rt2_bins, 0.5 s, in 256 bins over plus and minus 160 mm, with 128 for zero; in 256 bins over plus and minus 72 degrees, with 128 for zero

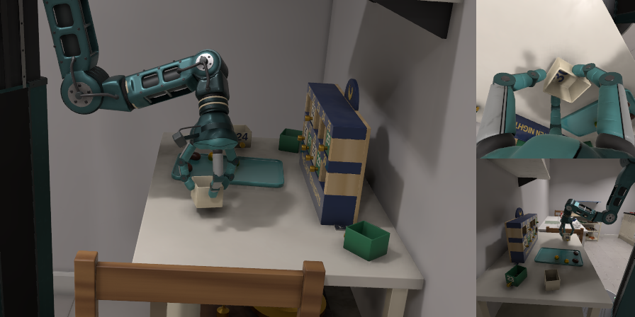R 417 79 65, -1 -1 -100, -70 72 0, 53, tips 0 -26 149, 34 20 152, -33 19 152. Base. Camera 1025 -971 583, -43 83 -35, 87 48 7

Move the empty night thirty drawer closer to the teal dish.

0 161 189 126 128 128 187 191 128 128 128 128 128 128 127 128 128 128 128 128
